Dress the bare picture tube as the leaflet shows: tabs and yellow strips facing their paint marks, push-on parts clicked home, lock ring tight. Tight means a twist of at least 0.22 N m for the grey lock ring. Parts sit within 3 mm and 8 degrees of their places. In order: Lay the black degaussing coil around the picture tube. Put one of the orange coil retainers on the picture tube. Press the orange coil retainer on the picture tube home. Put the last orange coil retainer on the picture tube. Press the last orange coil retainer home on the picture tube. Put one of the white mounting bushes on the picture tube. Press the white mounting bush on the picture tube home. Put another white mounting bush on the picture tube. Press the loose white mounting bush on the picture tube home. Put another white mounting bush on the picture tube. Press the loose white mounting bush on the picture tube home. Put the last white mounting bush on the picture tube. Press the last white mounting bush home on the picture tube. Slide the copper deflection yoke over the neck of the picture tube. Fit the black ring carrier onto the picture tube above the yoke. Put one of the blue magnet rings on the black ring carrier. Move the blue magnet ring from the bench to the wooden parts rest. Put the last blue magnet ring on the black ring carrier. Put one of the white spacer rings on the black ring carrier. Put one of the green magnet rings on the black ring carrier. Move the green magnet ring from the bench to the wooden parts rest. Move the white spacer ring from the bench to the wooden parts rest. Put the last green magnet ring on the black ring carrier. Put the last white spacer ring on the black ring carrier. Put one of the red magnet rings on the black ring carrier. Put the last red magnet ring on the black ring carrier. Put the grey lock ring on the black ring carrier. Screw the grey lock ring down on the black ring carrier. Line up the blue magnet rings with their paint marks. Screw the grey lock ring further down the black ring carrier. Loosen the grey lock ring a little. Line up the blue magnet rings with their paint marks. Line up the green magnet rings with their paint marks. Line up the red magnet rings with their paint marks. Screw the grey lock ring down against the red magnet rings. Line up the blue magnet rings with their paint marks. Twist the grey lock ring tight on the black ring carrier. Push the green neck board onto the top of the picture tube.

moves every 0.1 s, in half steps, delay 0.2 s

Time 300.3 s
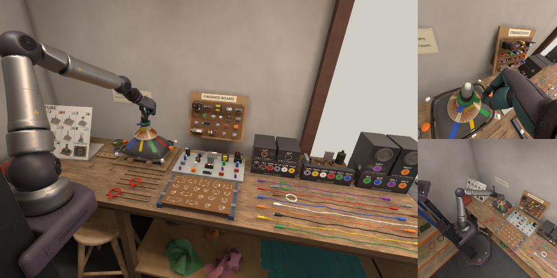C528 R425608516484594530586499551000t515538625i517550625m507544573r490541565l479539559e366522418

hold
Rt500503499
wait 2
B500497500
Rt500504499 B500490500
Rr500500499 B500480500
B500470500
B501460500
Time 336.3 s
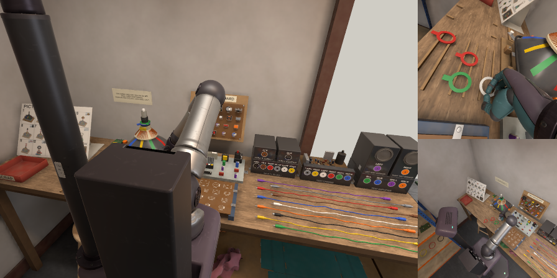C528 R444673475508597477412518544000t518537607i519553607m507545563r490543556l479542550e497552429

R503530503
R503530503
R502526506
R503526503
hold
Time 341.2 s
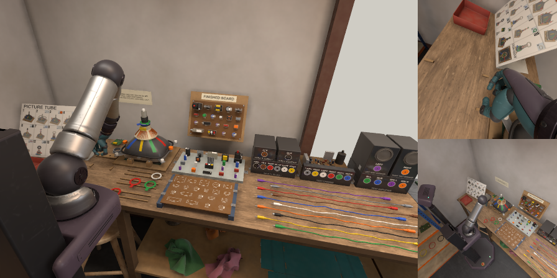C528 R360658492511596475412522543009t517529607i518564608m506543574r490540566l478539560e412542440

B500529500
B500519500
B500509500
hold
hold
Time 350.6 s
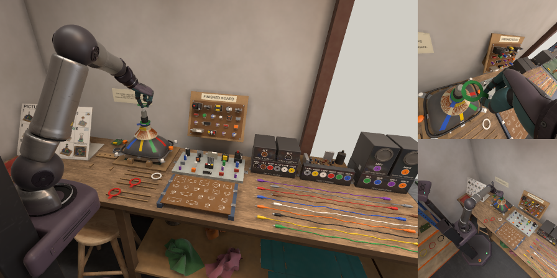C528 R424594514489598517586500551002t515534624i516558625m506545563r490543556l478542551e417518403

R495516519
hold
Rt501509498i502490497
hold
hold
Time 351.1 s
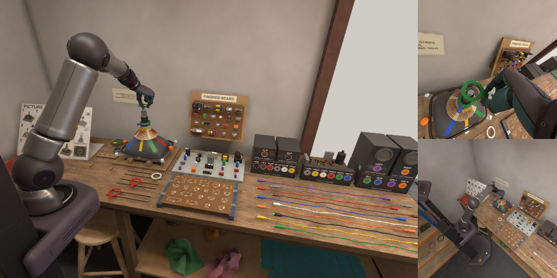C528 R423597519489598517583500556002t515534624i516558625m506545563r490543556l478542551e419521408

R498510501498502494500
R495520504493504488500
R493536505492504486500
R493542503493502488500
R496542500
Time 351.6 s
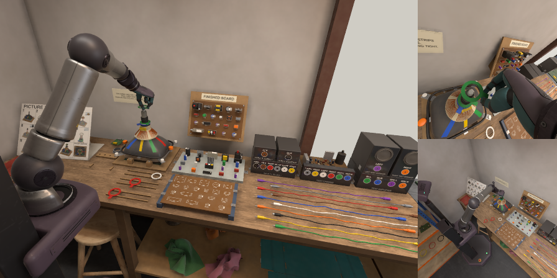C528 R423600520493599515584498555003t515534624i516558626m506545563r490543556l478542551e418522411

R499538498
R499534498
R501534497
R501530497
R501524497
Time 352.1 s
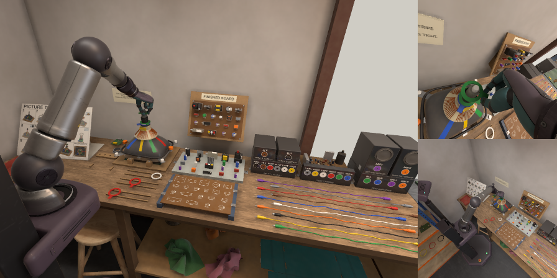C528 R422608520496599513584496554003t515534624i516558626m506545563r490543556l478542551e418524415

R499514498
R499508498
hold
hold
hold
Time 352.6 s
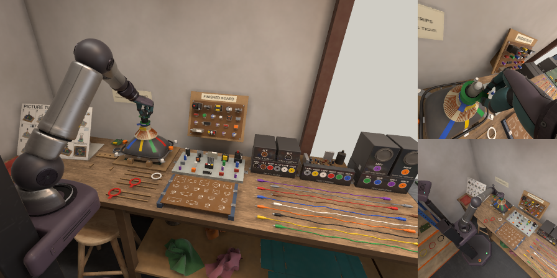C528 R422612520496599513584496554003t515534624i516558626m506545563r490543556l478542551e419525416

R502498495499504498500t502510497
R502498493499506498500
R502500493499506498500
R502502495500504500500
R502504495503502501500
R502504495503502503500
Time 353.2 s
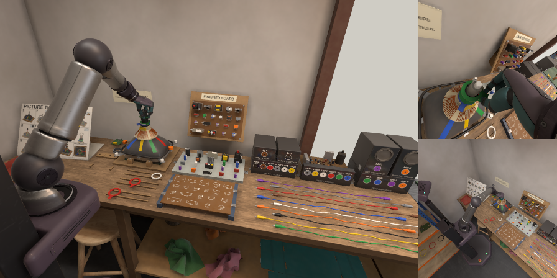C528 R422612519498599513585495552002t516534624i516558626m506545563r490543556l478542551e418525417

R502504495506500504500
R502506495508500505500
R500506496508500505500
R500508496509500507500
R501508497509500507500
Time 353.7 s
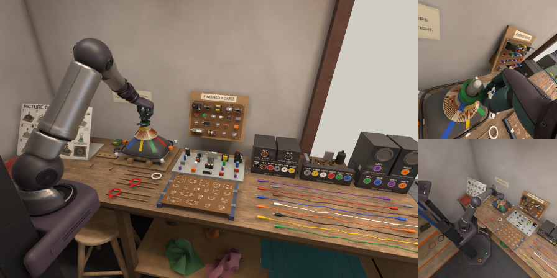C528 R423613519495598517586496552002t516534624i517558626m506545563r490543556l478542551e418525415

R501510497509500507500
R501508497509500507500
R501508497508500505500
hold
hold
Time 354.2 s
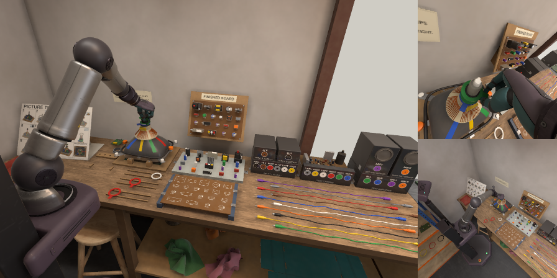C528 R423615519491597523586496551002t516534624i517558626m506545563r490543556l478542551e419524414

hold
hold
R499500498495500498500
R500502500492500495500
R500508500492500495500
R499512498
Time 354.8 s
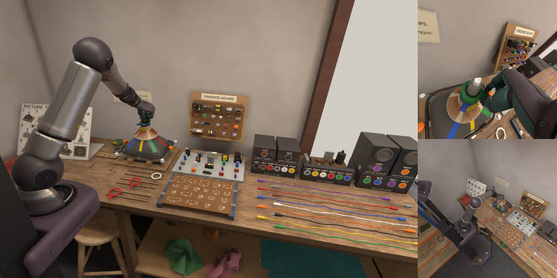C528 R423616519491597523586496551002t516534624i517558626m506545563r490543556l478542551e419525415

R501518497497500499500
R501520497
R501520497
R499514498
R499508498
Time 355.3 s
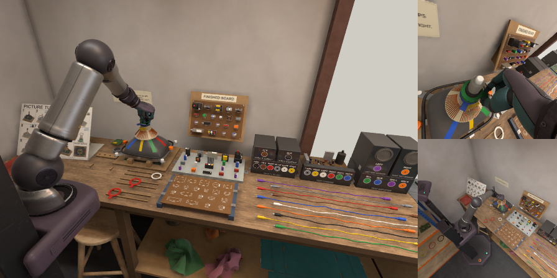C528 R423619519492598519586496551002t516534624i517558626m506545563r490543556l478542551e420526417

hold
hold
hold
hold
Rt501507498i501493498
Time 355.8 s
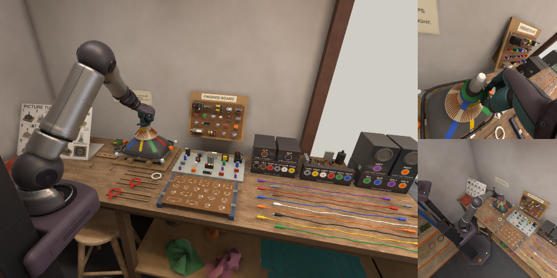C528 R423620519492598519586496551002t516534624i517558626m506545563r490543556l478542551e420526417

R499500498t500502499i500497499
Rt500499500i500501500
R501498497t500497500i500503500
R501492497t500497500i500504500
R502486495
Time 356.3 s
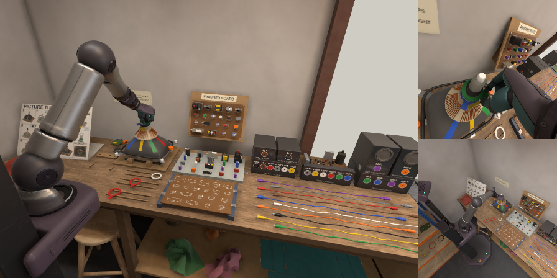C528 R423621519492598519586496551004t516532624i516559626m506545563r490543556l478542551e420527418

R505476490t500499500i499503500m500499503r500498502l500499502
R509470484m500497504r500499504l500499503
R509474486m500499507r500497505l501498506
R506484489m500500504r500499506l500500504
Rm500500503l500500502
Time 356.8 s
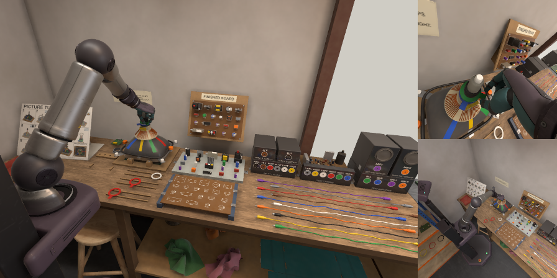C528 R423617518492598519586496551008t516530624i516564626m507543566r490542558l478541553e419525414

Rm500500502r500501504l500500502
Rt499500500m500500502r500500502
Rm500500502r500500502
Rm500501503l500500502
Rt500496501i500506501m499501507
Rt500483502i501519502m499503521l501500501
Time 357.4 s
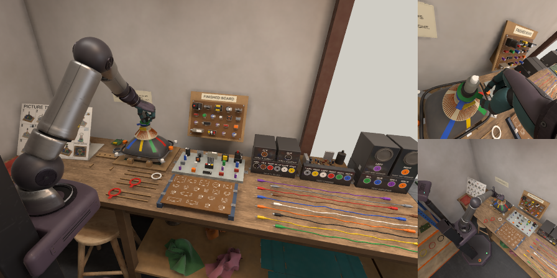C528 R424616517492598519586496551008t515530624i516564626m507543572r490541565l478540558e419524414

Rt500469501i504531501m498522543l501499501
Rt500464498i507534498m497554546
Rt500473497i506524497m501554530
Ri505512497m502542509
Rm502519500
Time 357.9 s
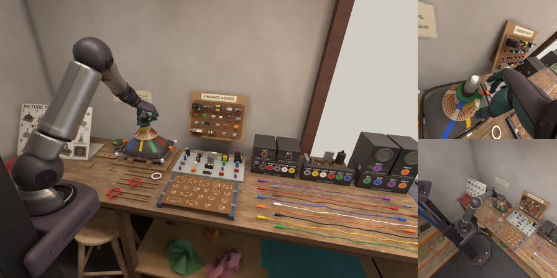C528 R424616517492598519586496551087t515492624i522602625m504588626r490541566l479539560e419524414

Rm501508499
R500500496t500509501i500494501m500494499
R505510481498496501500t500516501i500488501m500489499
R512524463497490499500t500516501i500487501m500488500
R520542441495482498500t500513501i500489500m500487501
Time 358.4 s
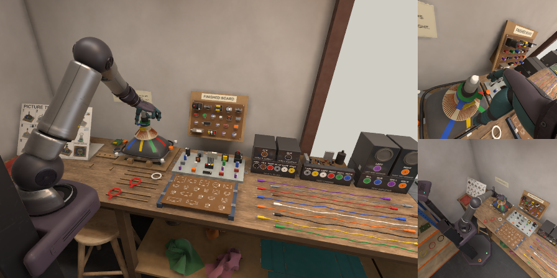C528 R424616516492598519586497552088t515496624i524599626m506599625r490541566l479539560e419524414

R526556423492476497500t500506500i500489500m500488501
R530570411490470495500t500504500i499500500m500499500
R533582402489466494500t501512499i500497500m500498499r500500499l500500498
R536592398488464492500t500503500m500498499r500499500l500500499
R535598396488462492500t501509499i500492499m500491499r500500498l500501498
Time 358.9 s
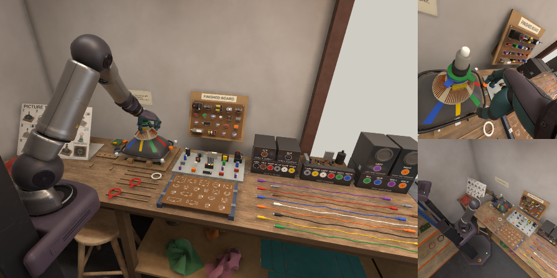C528 R429628502492599513576498565062t515511624i523588626m506588625r490540566l479539559e422522407

R535602401488462492500t500497500i500500499m500499500r500500501l500500501
R533606408488462492500t500496500i500499500m500499501
R529604420490466491500e584550495
R528600433493468492500
R522590453495472493500
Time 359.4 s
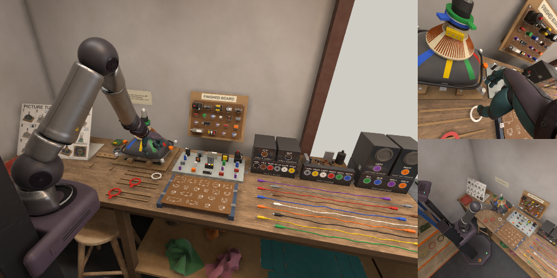C528 R435648483496600503557500582057t515512624i524584625m506583626r490540566l479539560e430526405

R520576469498478494500t500499500
R511552485499486496500
hold
R503510497
hold
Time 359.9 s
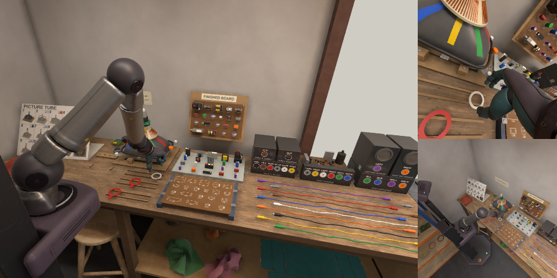C528 R439662477499600500545500589058t515511624i524583625m506583626r490540566l479539560e444537405

hold
R499498498
R499498498501498502500
R501502497504490509500
R504508494506482517500
R506512493509474524500
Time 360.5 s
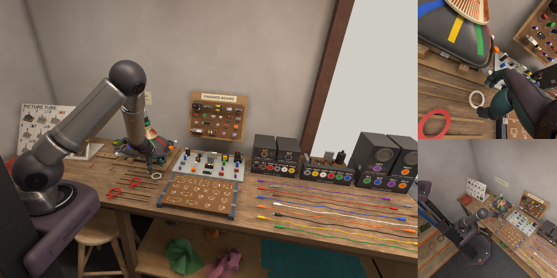C528 R439663477498600501543500590058t515510624i524584625m506583626r490540566l479539560e445537404

R508516493510472526500
R504528494508478521500
R502540495
R499546496
R499540498
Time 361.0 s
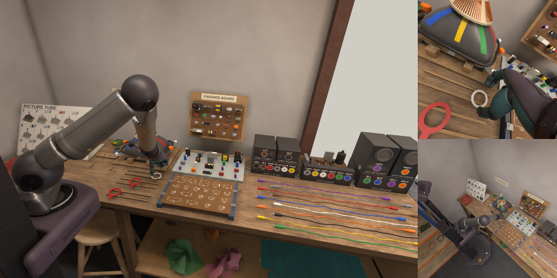C528 R440667476484599504529500596058t515510624i524583625m506583626r490540566l479539560e457547394

R499532498
R499524498t500505500i500495500m500495500
R499518498
R499512498t500505500i500495500m500494500
R499508498t500504500i500495500m500494500
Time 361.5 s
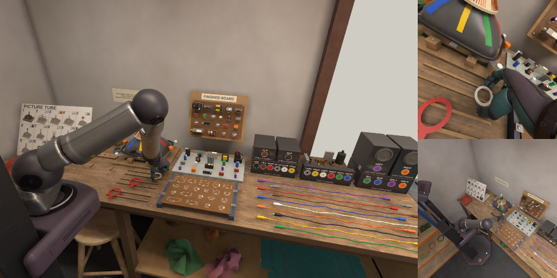C528 R440674476483598505529500596051t515514624i524580625m506579626r490540566l479539560e461555394

Rt500504500i500495500
Rt500499500i500500499m500495500
Rt500501500i500499500m500499500
Rt500506499i500497499m500497499r500500499l500500499
Rt501512499i499494500m499495499r500500497l501500497
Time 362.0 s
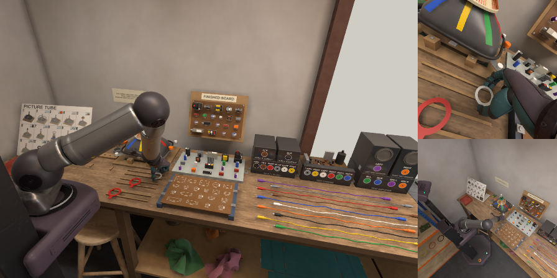C528 R440674476484599506529499596048t515514624i524578625m507577625r490540566l479539560e462556394

R497502497t501514498i499493499m499493499
R497488497r500500497l501501497
R500472494i499492499m500492499r500500497l501501497
R508442486r500500497
R518412480500502500500r500500497l500500498
R518386486500504500500r500500497l500500498
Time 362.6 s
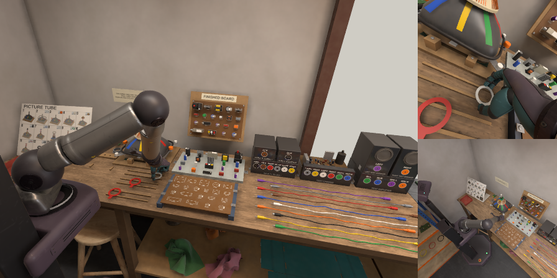C528 R440672476483598505529500596045t515516624i524576625m506576625r490540561l479540555e460552393

R513368501500506500500
R504354522m500494499r500501498l500501498
R494346541498506501500
R487342556500508500500
R479342568500508500500r499501499l500501499
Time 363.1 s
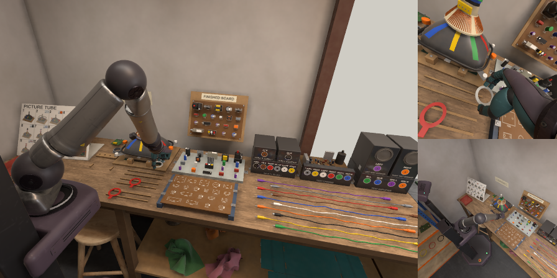C528 R443649476484599505531500595045t515516624i524576625m506576625r491541558l479540552e439527392

R473344579502508499500
R467348586502508499500
R461354592500508500500i500494499r500501499
R456364598500508500500
R452376602500508500500
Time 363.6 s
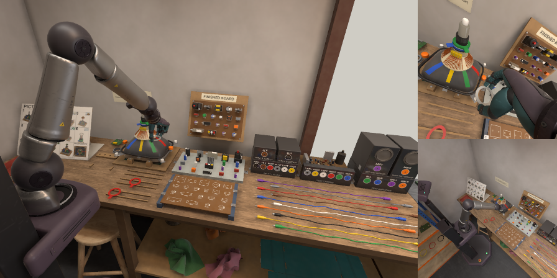C528 R439619490484599506536500593045t515516624i524576625m506576625r490542557l478542551e408513398

R448390604500508500500
R445410601500508500500
R442434595500508500500
R441462587502508499500
R443488575
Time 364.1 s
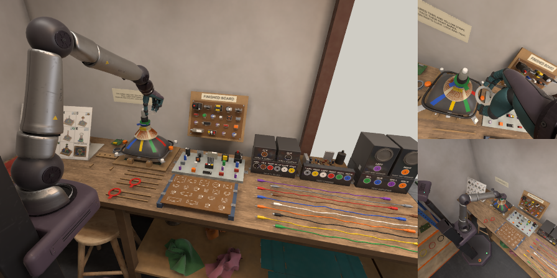C528 R430597511484599506541501591045t515516624i524576625m506576625r490542556l478542551e398514406

R447512561502506499500
R453528546
R468526529
hold
hold
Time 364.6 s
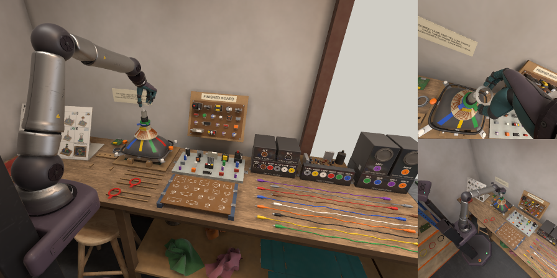C528 R419596525485599507545500589045t515516624i524576625m506576625r490542556l478542551e393518415

hold
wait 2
R501500497
R500502496
hold
hold
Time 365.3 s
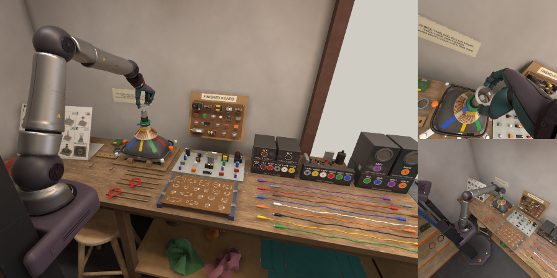C528 R418598526485599508545500589045t515516624i524576625m506576625r490542556l478542551e393518416

R501498497
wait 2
R503512501487500505500
R505528507476500509500
R505546509468500512500
R505554509470500512500
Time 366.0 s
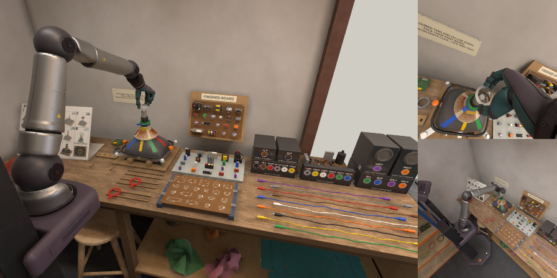C528 R418600526483599503545505589045t515516624i524576625m506576625r490542556l478542551e394519418

R503552503480500510500
R503546501490500506500
R502538499
R501534497498500501500
R500526496
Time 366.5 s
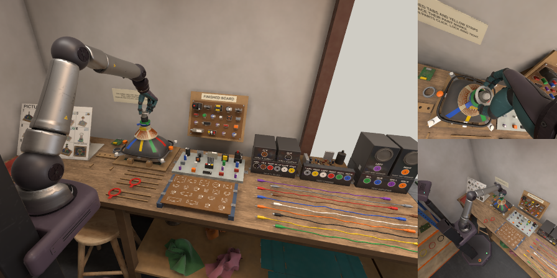C528 R418609527477597490544520588045t515516624i524576625m506576625r490542556l478542551e397526426

R500516496
R496508491506500498500
R495504487510500494500
R494504485520500490500
R497504486527500487500
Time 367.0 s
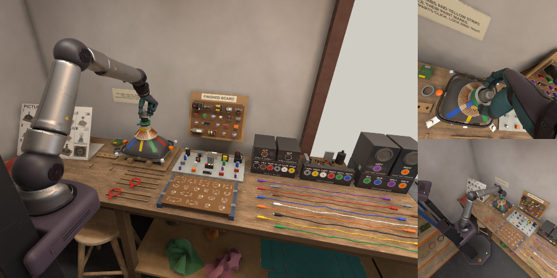C528 R418613527478597491544518588045t515516624i524576625m506576625r490542556l478542551e396525426

R498508490529500487500
R500512494525500488500
R500516496518500491500
R502520499
R502516499
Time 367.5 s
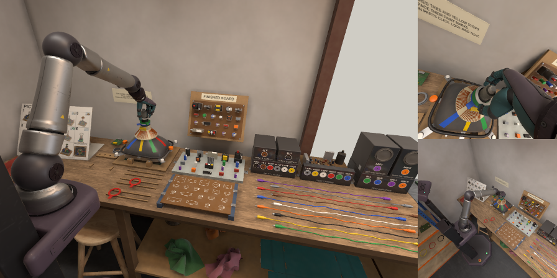C528 R418615526486599507545500589045t515516624i524576625m507576626r490542556l478542551e394522422

R502512499
R499508498
hold
hold
hold
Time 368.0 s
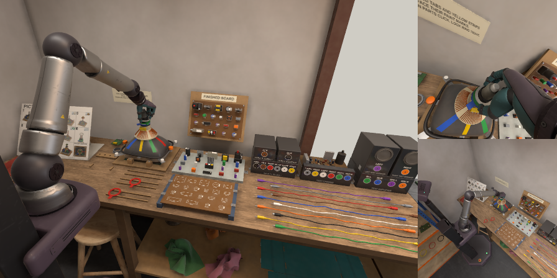C528 R418618526487599509545498589045t515516624i524576625m507576626r490542556l478542551e394522423

R501498497
hold
Rt501510499i499495500m500495499
Rt500503500i500498500m500498500
R501500497t500499500i500501500m500501500
Rt500497500i500503500m500503500
R501498497t500495500i500505500m500505500
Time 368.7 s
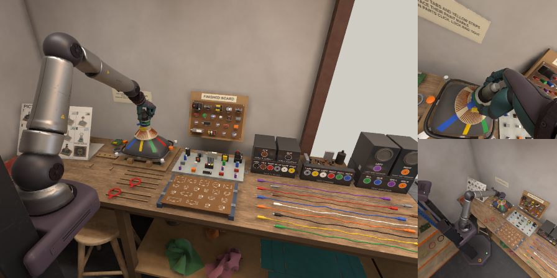C528 R418618526487599509545498589046t515515624i524577625m507577626r490542556l478542551e394522423

R501492497t500495500i500506500m500507500r500500503l500500503
R501484497t500497500m500504500r500499504l500499503
R501472497i499502500r500498507l501498506
R499462498
R499454498r500500504l500500503
